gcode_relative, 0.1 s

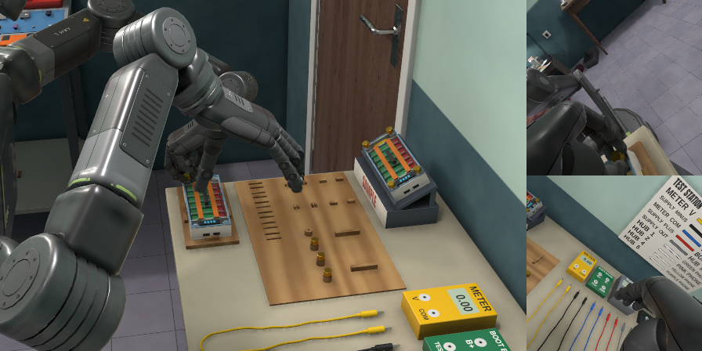R 435 -229 357, 0 0 -100, 100 0 0, 96, tips 15 -12 123, 21 106 124, 4 106 125, -13 107 122, -28 104 102. L 400 308 51, 0 -1 -100, 100 -4 0, 5, tips 14 -38 123, 23 -57 125, 5 -58 125, -10 -43 56, -22 -42 51. Base. Camera 300 -1028 856, 16 84 -52, 98 -19 0

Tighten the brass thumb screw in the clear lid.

T2 G91 G1 X0.3 Y-0.5 Z0.1 A-0.1 B-0.1 C-6.1 S0.0
